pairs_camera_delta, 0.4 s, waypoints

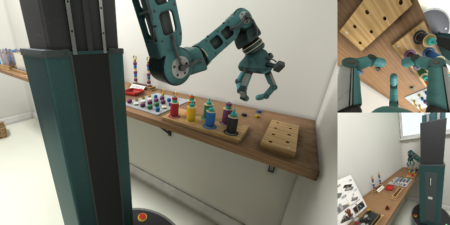R 270 -44 621, -3 93 36, -97 -11 21, 38, tips 0 -28 136, 24 14 137, -24 14 136. Base. Camera 278, 3 -93 -36

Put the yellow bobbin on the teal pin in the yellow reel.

position x=+69 y=-5 z=+73 rotation rx=+0.1 ry=-1.3 rz=-0.4 grip=-1 thumb thumb_x=+0 thumb_y=+0 thumb_z=+0 index index_x=+0 index_y=+0 index_z=+0 middle middle_x=+1 middle_y=+0 middle_z=+0 | base forward=+1 left=+0 turn_left=+0.0
